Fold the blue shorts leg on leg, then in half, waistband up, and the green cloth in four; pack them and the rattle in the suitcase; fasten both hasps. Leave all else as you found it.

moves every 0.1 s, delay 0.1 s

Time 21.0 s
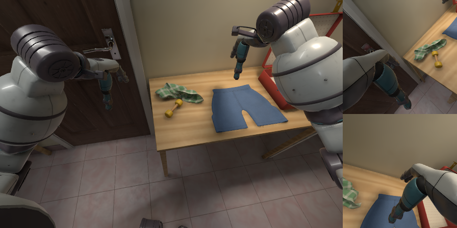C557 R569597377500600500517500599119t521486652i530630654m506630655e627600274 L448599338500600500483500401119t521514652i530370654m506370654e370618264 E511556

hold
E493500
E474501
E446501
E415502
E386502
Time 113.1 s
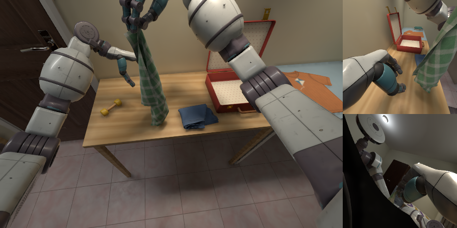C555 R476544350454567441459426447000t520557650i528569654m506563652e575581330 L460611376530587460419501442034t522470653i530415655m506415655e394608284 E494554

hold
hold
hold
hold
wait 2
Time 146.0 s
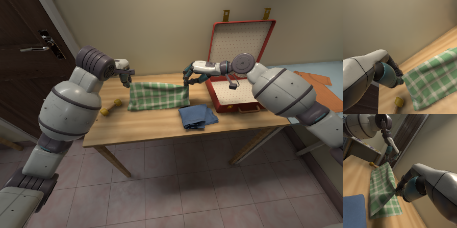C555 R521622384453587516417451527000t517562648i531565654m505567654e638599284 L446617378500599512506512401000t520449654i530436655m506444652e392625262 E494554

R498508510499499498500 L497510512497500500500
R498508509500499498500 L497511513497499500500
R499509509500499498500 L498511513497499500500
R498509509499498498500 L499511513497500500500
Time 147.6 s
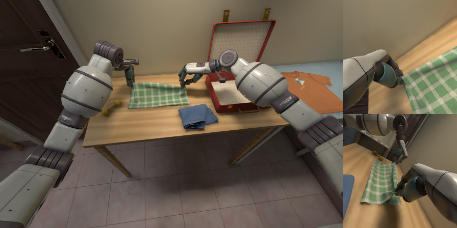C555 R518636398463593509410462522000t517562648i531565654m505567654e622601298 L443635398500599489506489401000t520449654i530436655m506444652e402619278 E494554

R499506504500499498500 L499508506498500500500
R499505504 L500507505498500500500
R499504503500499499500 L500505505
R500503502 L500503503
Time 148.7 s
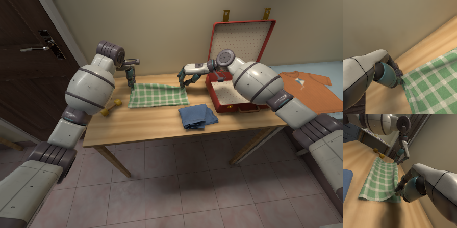C555 R517639400465593508409464520000t517562648i531565654m505567654e620601299 L443638400501599486506486401000t520449654i530436655m506444652e403618280 E494554

R500501499 L499501500
R500502499500499499500 L499502500
R500503498 L499503500
R500503498499499499500 L500503501
R500504498499499498500 L500504501
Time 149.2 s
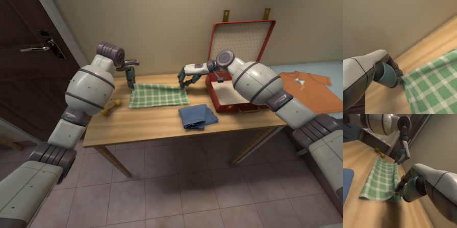C555 R518640399466594507408465519000t517562648i531565654m505567654e620601299 L443639401501599486506486401000t520449654i530436655m506444652e403619280 E494554

R500504498500498498500 L500504502
R500504497500498498500 L499504501
R500504498 L499503501
R501503498499499499500 L499503501
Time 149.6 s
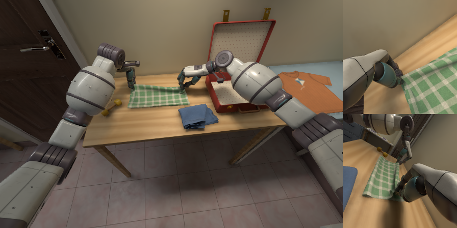C555 R518642398468595506407468518000t517562648i531565654m505567654e619601300 L442641401501599486506486401000t520449654i530436655m506444652e404619280 E494554

hold
R500501500500500499500 L500501500
hold
hold
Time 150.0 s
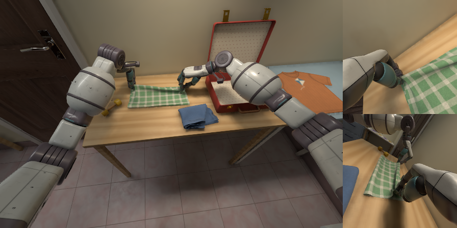C555 R518643398469595505407469517000t517562648i531565654m505567654e619601300 L442641401501599486506486401000t520449654i530436655m506444652e404619280 E494554

hold
Rt508519491 Lt506464483i498526488m501506496
Rt506507496i498491495m501496497 Lt504477490i499515493m500497499
Rt505483503i500510500m500510500 Lt502504498i500493499m499478504
Rt504470505i499521501m500515500 Lt501520500i499479501m499475503
Rt504468506i499521501 Lt502524501i499476500m500480502
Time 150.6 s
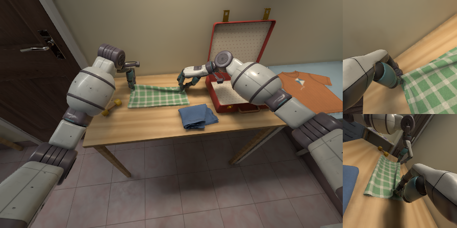C555 R518643398470595505407469517000t519556649i531570653m505572654e619601300 L442641401501599486506486401000t520450652i530433655m506431654e404619280 E494554

Rt501477503i499515501m501513501 Lt500521501i499481500m500486500
Rt500490501i499505500 Lt500508500i500493499
hold
Rm500501500 Li500501500
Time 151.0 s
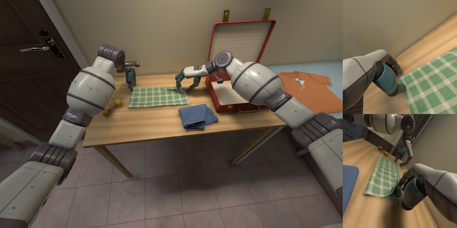C555 R518643398470595505406469517040t521528653i530588654m506588655e619601300 L442641401501599486506486401041t522473653i530411655m506413655e404619280 E494554

hold
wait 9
R501498501500499499500 L499499501
R503497502 L498497502
R503496502500499499500 L497495503
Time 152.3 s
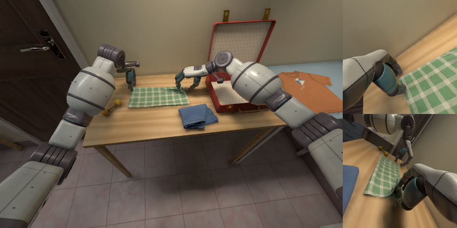C555 R518642398470595505406470516041t521527653i529588654m506588655e619600301 L442641402501599486506486401040t522473653i529412655m506412655e404619280 E494554

R504496502499498498500 L497494502501500500500
R504494503499498498500 L497493502502500500500
R504493502500498498500 L497493501502500500500
R504492501500497497500 L497492501502501500500e494497499
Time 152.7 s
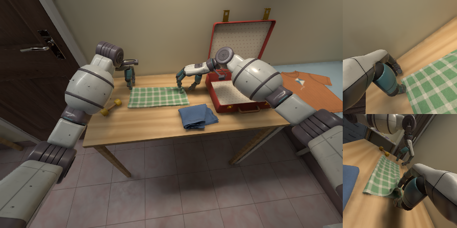C555 R520640399472596504405472514041t521527653i529588654m506588655e619598302 L441638403501599488506488401040t522473653i529412655m506412655e403618280 E494554

R505491501499497497500 L497490501503501500500e493497498
R505491501499498497500 L497490500503501500500
R504491500500498497500 L498491500503501500500
R504490500500497498500 L498490500503501500500
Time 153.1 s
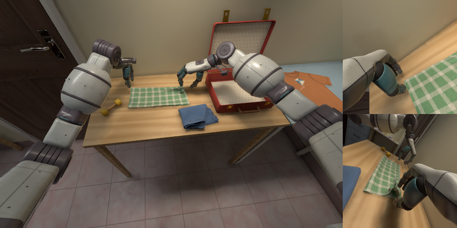C555 R522637400476597503403476511041t521527653i529588654m506588655e619595305 L440635403500600492505492400040t522473653i529412655m506412655e400617279 E494554

R504490500499497498500 L497490500503500500500
R504490501499498497500 L497491500503500499500
R503490501500498497500 L498491500502501499500
R502491500500498498500 L499492500502501500500
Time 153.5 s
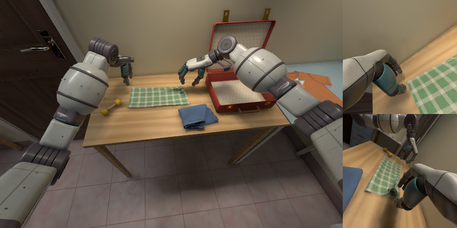C555 R524632400480598501402480507041t521527653i529588654m506588655e619592307 L438630403501600497504497400040t522473653i529412655m506412655e399617278 E494554

R502492499500498498500 L499493500502501500500
R502492499500498498500 L499494500502501500500
R501493500 L499495500
Re501495503
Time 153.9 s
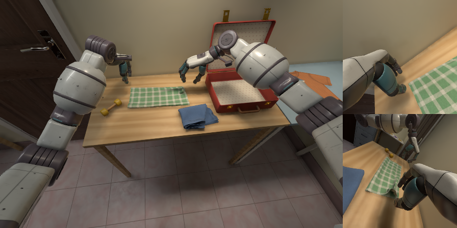C555 R525628399483598501402482504041t521527653i529588654m506588655e619590308 L438627403500600500503500400040t522473653i529412655m506412655e398617278 E494554

L500499500
hold
R500500500
L499499499
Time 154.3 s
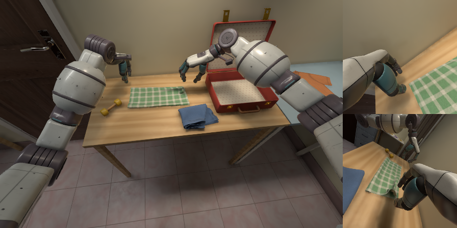C555 R525628399483598501402482504041t521527653i529588654m506588655e619589308 L438627403500600500503500400040t522473653i529412655m506412655e398617278 E494554

R499501499499499499500 L496497498501499500500
R498502497 L493494496
R496503496500499499500 L490492495501498500500
R496503496501498498500 L488491494502498500500
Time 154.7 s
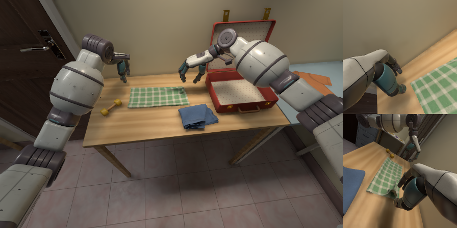C555 R524629398484599500401484503041t521527653i529588654m506588655e619589308 L435624402500600501504501400040t522473653i529412655m506412655e396617276 E494554

R496504496500498498500 L487490492502498500500
R496505495500498498500 L486490491501498500500
R496506495500498497500 L485489490502498501500
R496506495500498497500 L484488490502497501500
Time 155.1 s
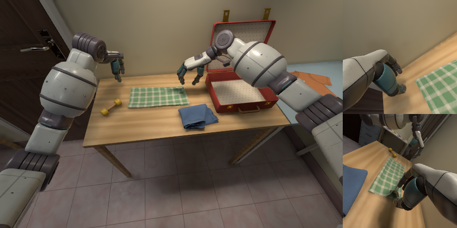C555 R523631396487599500401487500041t521527653i529588654m506588655e618589309 L429620398500600504507504400040t522473653i529412655m506412655e391617273 E494554

R495506495500498497500 L483488489502497500500
R495507495500497497500 L482489488502497500500
R495507495500497497500 L482490486502497500500
R495508495500498497500 L481491485502497500500
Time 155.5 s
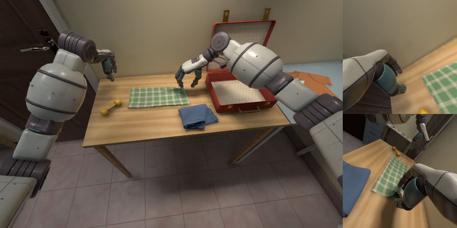C555 R521634394492600500400492496041t521527653i529588654m506588655e617589310 L422615392499600508512508401040t522473653i529412655m506412655e386617267 E494554

R496508495500498497500 L480492485502497500500
R496508496500497498500 L480492484502497500500
R497508497500498498500 L480492483501498501500e483497483
R497508497500499498500 L480492482501498501500e483496483
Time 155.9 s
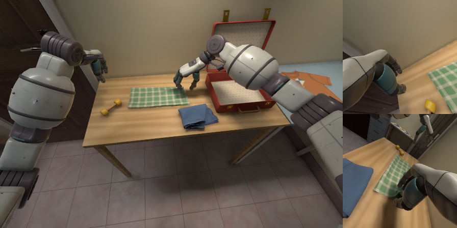C555 R519638392495600500400495493041t521527653i529588654m506588655e615590310 L413612385498599511516511402040t522473653i529412655m506412655e380617260 E494554

R497508497500499498500 L480492481501497501500e484498482
R498508497500498498500 L481493481502497500500e485499481
R498507498500499498500 L481493481502497500500e486499480
R498506499500499498500 L480493480501497500500
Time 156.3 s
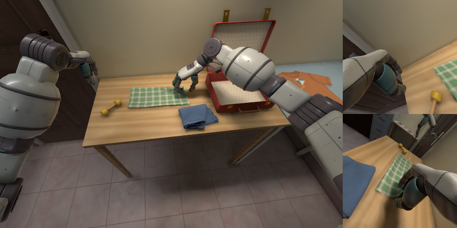C555 R518641391498600500400498491041t521527653i529588654m506588655e614591310 L404608377497599514520515403040t522473653i529412655m506412655e373616251 E494554

R498506499 L482494480501498500500
R499505499500499499500 L482495480501498501500
R500503499 L483495480501497501500
R500502500 L484496480501497500500
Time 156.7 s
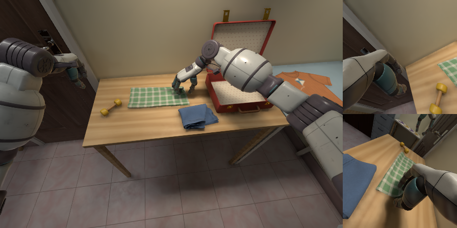C555 R518643391500600500401500490041t521527653i529588654m506588655e613591311 L397606368496599516524517404040t522473653i529412655m506412655e368615242 E494554

R500503500 L485497481501498500500
R500504500 L485497482501498501500
R500505500 L486498483501498501500
R500505500 L487499484501498500500
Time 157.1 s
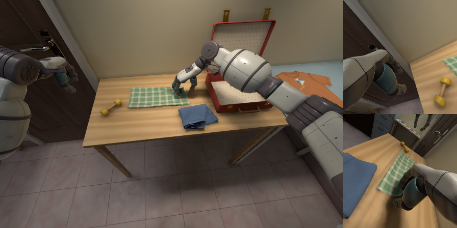C555 R518645391500600500400500490041t521527653i529588654m506588655e613592310 L390605360494598518527519406040t522473653i529412655m506412655e364615232 E494554

R500504500 L490499485
R500504500 L491499487501499500500
R500504500 L491499488
L492500490500499501500
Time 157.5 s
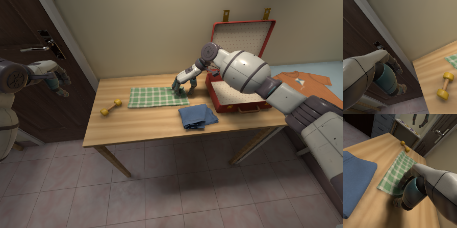C555 R518646391500600500400500490040t521527653i529588654m506588654e612592310 L386604354494598520529521406040t522473653i529412655m506412655e362614225 E494554

Rm500501500 L495500495
R500504500t500501500 L499501499500499500500
Ri501500501
hold
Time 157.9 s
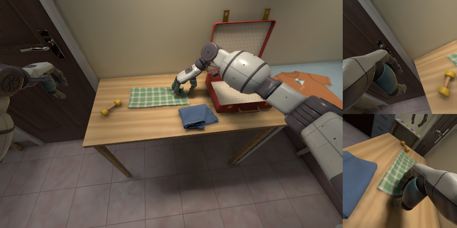C555 R518646391500600500400500490040t521528653i530587655m506588654e612592311 L385604353494598520530521407040t522473653i529412655m506412655e361614223 E494554

Rt500503499m500499500
R500504499t500506500i500496500m500495500
R499504499i500494500
R498504499i500494500m500495500
R498504500t500504500i500494500m500495500
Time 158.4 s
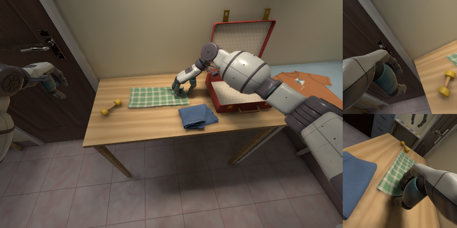C555 R517646391499600500400499490031t521532653i530584655m506584654e612593311 L385604353494598520530521407040t522473653i529412655m506412655e361614223 E494554

R498504500t500505500i500494500m500495500
R498504500t500505500i500494500m500495500
R499504500t500505500i500494500m500495500
R499504500t500505500i500494500m500495500
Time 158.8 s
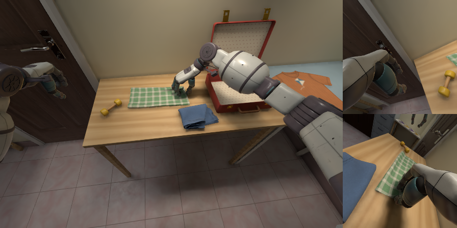C555 R516646391499600500401499490020t521537654i530577655m506578654e611593311 L385604353494598520530521407040t522473653i529412655m506412655e361614223 E494554

R499504500t500505500i500493500m500495500
R498505499t500505500i500493500m500495500
R498505499t500506500i500493499m500495500
Rt500506499i500498499m500495500 L500501500
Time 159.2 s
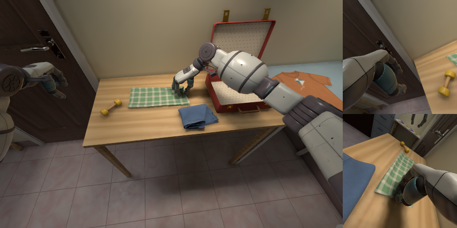C555 R515646391499600500400499490007t521543654i530570655m506571655e611593311 L385604353494598520530521407040t522473653i529412655m506412655e361614223 E494554

R500504500t500506500m500495500
Rt500506500m500495500
R499504500t500506500m500495500
Rt500509499m500495500
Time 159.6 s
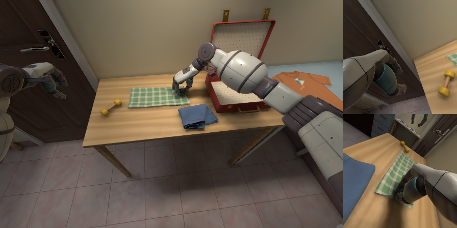C555 R515646391500600500400500490000t522547654i530569655m506565655e611593311 L385604352494598520530521407040t522473653i529412655m506412655e361614223 E494554

Rt500511497i500496499m500498499
Rt502524491i499487495m500494496
Rt504534484i499478491m501490494
Rt504537482i499476490m501489494
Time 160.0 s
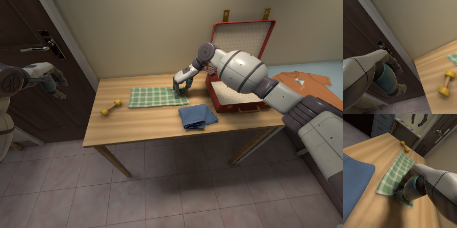C555 R515646391500600500400500490000t521551654i530569654m506562654e611593311 L385604352494598520530521407040t522473653i529412655m506412655e361614223 E494554

hold
hold
hold
R500501500
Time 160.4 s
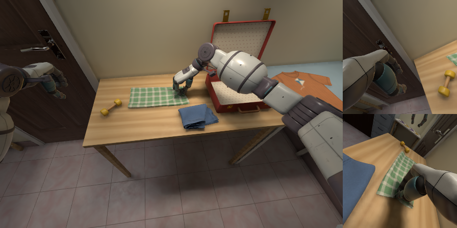C555 R515646391500600500400500490000t519552653i525568655m506562654e610593311 L385604352494598520530521407040t522473653i529412655m506412655e361614223 E494554

R500498500e502496501
R499495500
R499491500
R499489500
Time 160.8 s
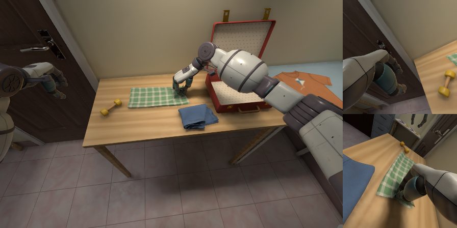C555 R514644390500600500400500490000t519552653i525568655m506562654e611592312 L385604352494598520530521407040t522473653i529412655m506412655e361614223 E494554

R499488500
R498489500500500499500
R497489500
R496489500500500499500
